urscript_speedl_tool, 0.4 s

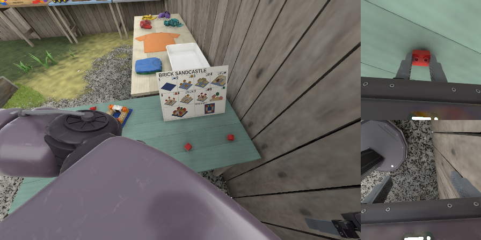R 374 375 -36, 0 100 0, 100 0 10, 110. L -391 634 224, 0 100 0, 87 0 50, 30. Base. Head 39 55. Camera 660, 0 82 57, 100 0 0

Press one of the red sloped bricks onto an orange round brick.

speedl(in_tool([-0.001, 0.001, 0.000, 0.00, 0.00, 0.00]), a=5) # right
rq_move(0) # right
speedl(in_tool([0.132, 0.071, -0.080, 0.00, 0.00, -0.64]), a=5) # left
rq_move(255) # left
set_base([0.000, 0.000, 0.000])
set_head([0.00, 0.00])
